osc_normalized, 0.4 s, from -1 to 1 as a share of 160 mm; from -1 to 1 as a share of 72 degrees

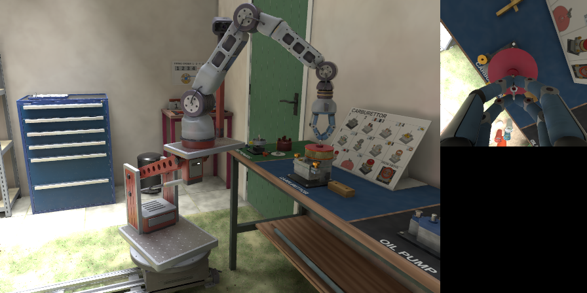R 781 247 193, 0 0 -100, 72 69 0, 0, tips 19 -7 146, 18 8 146, -18 7 146, -18 -7 146. Base. Camera 1515 -885 473, -75 62 -25, 63 77 1

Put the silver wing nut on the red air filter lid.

[-0.052, 0.037, -0.023, -0.002, -0.001, -0.067, 1.00, 0.000, 0.000, 0.000, 0.000, 0.000, 0.000, 0.000, 0.000, 0.000, 0.000, 0.000, 0.000, 0.000, 0.000, 0.000]
